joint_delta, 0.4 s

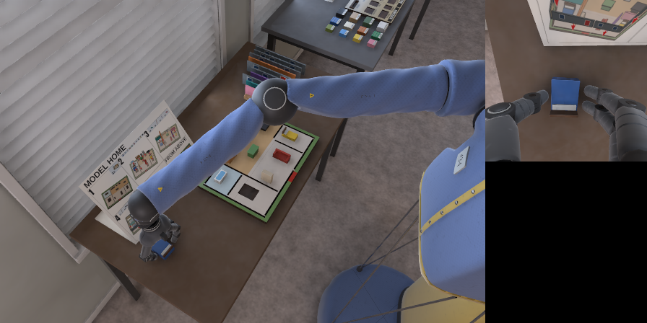R joints 87 -11 -125 45 -64 21 -98, 915 159 31, -1 -3 -100, -35 -94 3, 63, tips 0 -44 176, 15 42 178, -15 41 178. Torso joints 807. Base. Camera 526 592 1285, 14 -55 -82, -97 -26 1

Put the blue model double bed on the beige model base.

R500500500500500500500486t500508500i500492500m500493500 B500500500
